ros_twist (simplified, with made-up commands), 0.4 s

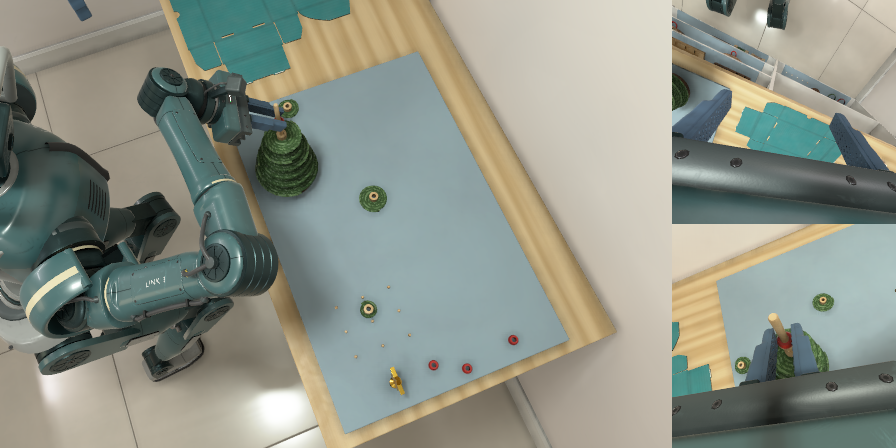R 464 -138 232, 71 -30 -64, -40 -92 0, 17. L 287 209 345, 0 0 -100, 0 100 0, 110. Base. Camera 259 -613 1116, 19 27 -94, 82 -58 0

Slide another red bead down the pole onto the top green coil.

right_twist: {linear: {x: 0.001, y: 0.000, z: -0.076}, angular: {x: 0.00, y: 0.00, z: 0.00}}
right_gripper: {position: 0.000}
left_twist: {linear: {x: 0.000, y: 0.000, z: 0.000}, angular: {x: 0.00, y: 0.00, z: 0.00}}
left_gripper: {position: 0.110}
cmd_vel: {linear: {x: 0.000, y: 0.000}, angular: {z: 0.000}}
